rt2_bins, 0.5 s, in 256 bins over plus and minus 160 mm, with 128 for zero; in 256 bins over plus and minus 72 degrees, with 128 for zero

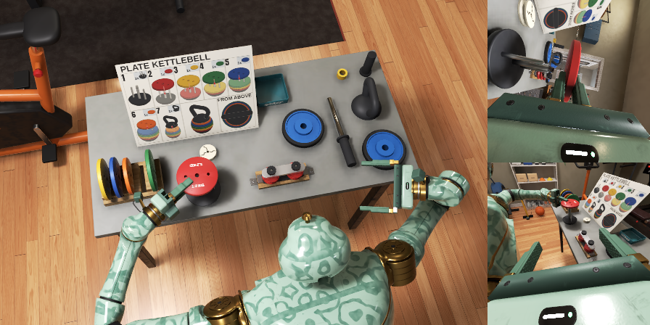R 345 -219 268, 43 85 -29, 90 -37 24, 110. L 552 229 138, 45 -89 0, 0 0 100, 14. Base. Camera 13 229 1462, 38 -12 -92, -31 -95 0

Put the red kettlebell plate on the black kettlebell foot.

0 128 128 128 128 128 128 0 129 127 122 127 127 128 254 128 128 128
